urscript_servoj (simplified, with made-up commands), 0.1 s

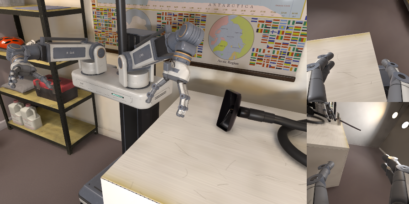R joints 1 100 6 70 -79 -9, 537 45 212, 27 92 -30, 92 -15 37, 115, tips 0 -67 146, 12 65 147, -12 65 147. L joints 63 115 69 29 -102 32, 376 549 208, 50 -6 -86, -9 -100 1, 116, tips 0 67 146, 12 -66 147, -12 -66 147. Torso joints 703. Camera 946 895 558, -74 -50 -45, -57 82 1
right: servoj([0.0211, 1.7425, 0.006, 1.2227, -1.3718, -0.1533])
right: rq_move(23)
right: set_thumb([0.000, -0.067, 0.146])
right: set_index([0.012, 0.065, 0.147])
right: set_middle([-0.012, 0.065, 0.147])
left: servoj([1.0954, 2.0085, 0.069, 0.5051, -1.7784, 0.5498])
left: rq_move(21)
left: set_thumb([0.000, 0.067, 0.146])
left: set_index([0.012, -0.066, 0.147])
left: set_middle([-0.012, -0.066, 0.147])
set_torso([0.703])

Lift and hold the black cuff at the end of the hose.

right: servoj([-0.0477, 1.7310, 0.009, 1.2329, -1.3006, -0.2605])
right: rq_move(55)
right: set_thumb([0.000, -0.059, 0.145])
right: set_index([0.012, 0.055, 0.146])
right: set_middle([-0.012, 0.055, 0.146])
left: servoj([1.1738, 2.0044, 0.094, 0.5047, -1.8252, 0.3926])
left: rq_move(55)
left: set_thumb([0.000, 0.059, 0.146])
left: set_index([0.012, -0.055, 0.147])
left: set_middle([-0.012, -0.055, 0.147])
